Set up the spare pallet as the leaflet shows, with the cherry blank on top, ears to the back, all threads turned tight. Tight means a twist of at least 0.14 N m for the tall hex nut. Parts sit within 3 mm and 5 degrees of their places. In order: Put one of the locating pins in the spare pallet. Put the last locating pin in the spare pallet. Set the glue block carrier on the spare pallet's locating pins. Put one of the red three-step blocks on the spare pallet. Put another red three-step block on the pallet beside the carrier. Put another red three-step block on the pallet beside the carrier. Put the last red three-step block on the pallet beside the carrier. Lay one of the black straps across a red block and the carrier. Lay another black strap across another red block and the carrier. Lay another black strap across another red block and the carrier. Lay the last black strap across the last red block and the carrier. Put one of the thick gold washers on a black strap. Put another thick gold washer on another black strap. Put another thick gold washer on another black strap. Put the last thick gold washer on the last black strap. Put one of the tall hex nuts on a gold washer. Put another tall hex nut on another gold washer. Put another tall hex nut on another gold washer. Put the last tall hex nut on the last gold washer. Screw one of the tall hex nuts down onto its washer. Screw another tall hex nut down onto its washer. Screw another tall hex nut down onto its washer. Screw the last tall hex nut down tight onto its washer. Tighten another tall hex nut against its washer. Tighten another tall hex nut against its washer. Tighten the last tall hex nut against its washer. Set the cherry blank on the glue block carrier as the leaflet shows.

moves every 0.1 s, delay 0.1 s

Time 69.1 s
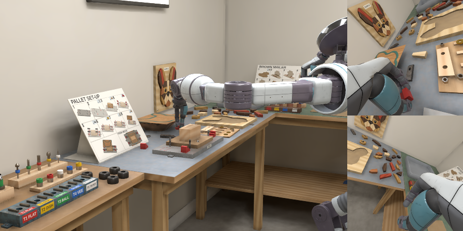C511 R701591959500600500436500577014t522534653i523582655m508555593e830567941 L507634854500600500522499403021t520463653i534421655m509422654e565577730

L519491479501468500500
L520495479500467500500
L520499478500467500500
L519502478500468500500
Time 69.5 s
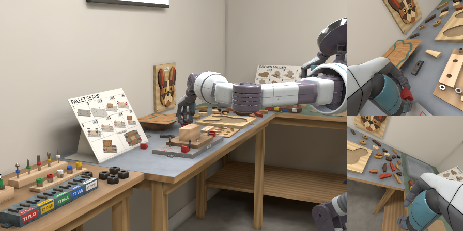C511 R701591959500600500436500577014t522534653i523582655m508555593e830568941 L515629845500600500563500422021t521463653i534421655m509422654e571577718

L518508480500473500500
L516512483500479500500
L510514489499488499500
L504513495499495499500
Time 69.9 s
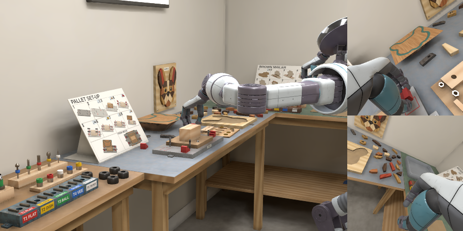C511 R701591959500600500436500577014t522534653i523582655m508555593e830567941 L522632837499600501588501452021t521463653i534421655m509422654e575578712

L501509500
hold
hold
hold
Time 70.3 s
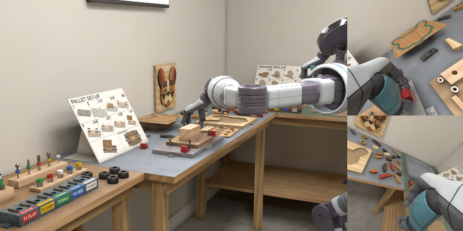C511 R701591959500600500436500577014t522534653i523582655m508555593e830567941 L524636836500600500590500456021t521463653i534421655m509422654e575578712

hold
hold
hold
L501499501
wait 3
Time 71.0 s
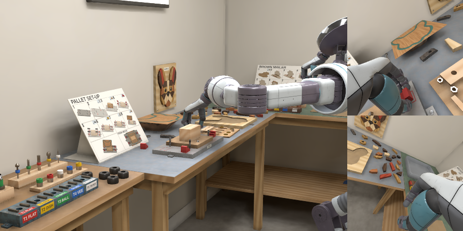C511 R701591959500600500436500577014t522534653i523582655m508555593e830567941 L524636836500600500590500456021t521463653i534421655m509422654e575578712

L499503500500502500500
L498505500500504500500
L499506500
L500505500
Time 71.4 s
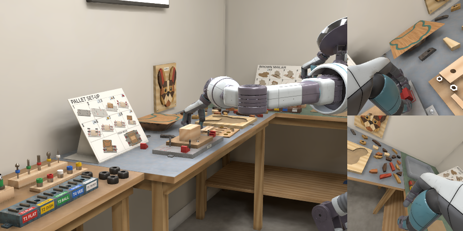C511 R701591959500600500436500577014t522534653i523582655m508555593e830567941 L523637836500600500588500453021t521463653i534421655m509422654e575578712

L500504500
L500502500
hold
hold
L500500500
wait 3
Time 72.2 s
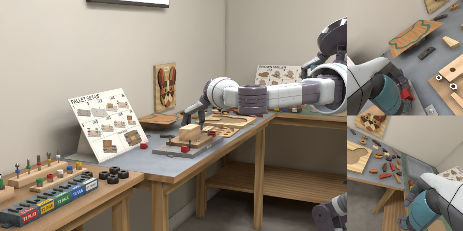C511 R701591959500600500436500577014t522534653i523582655m508555593e830567941 L523638836500600500588500453021t521463653i534421655m509422654e576579712

L500501500t502488497i499506498m499505499
L500502500500501500500t501495499i500503500m500502500
Lt500501500i500499500m500499500
L500501500500500500500
L500493500t500501500i500499500
L499482500t500501500i500499500m500499500
